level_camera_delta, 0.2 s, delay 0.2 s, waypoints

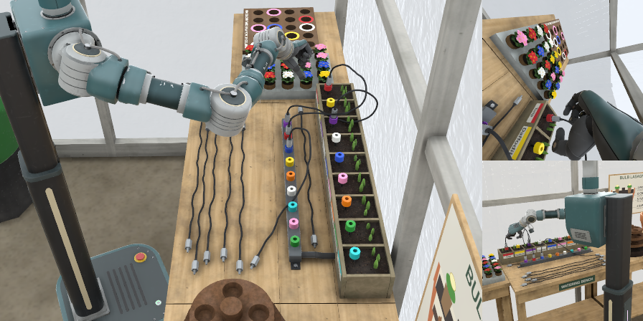R 162 999 1501, 58 81 -4, 9 -2 100, 14, tips 17 26 107, 17 68 108, 6 43 75, -10 40 66, -21 39 59. Base. Camera 1192, -2 67 74, 100 3 0

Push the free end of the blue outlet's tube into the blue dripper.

R468493387485471522501t500499500i501500500m500500500r500500500l500500500 B500500500
